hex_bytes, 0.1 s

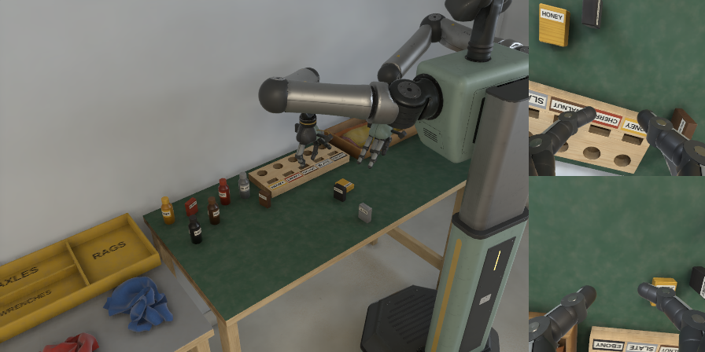R 373 947 1477, -1 100 -1, -68 -2 -74, 42, tips 0 -30 145, 23 103 129, 0 29 147, -23 103 129. L 105 925 1434, 0 100 0, -66 0 -76, 41, tips 0 30 145, 23 -102 129, 0 -29 147, -23 -103 129. Base. Camera 1083, -3 57 82, 100 6 0

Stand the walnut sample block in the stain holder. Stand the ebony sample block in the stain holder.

7FF809800806801800AA58008008008008008008008008008008008007FB8087FF800800800AAD8008008008008008008008008008008008007E79287EA
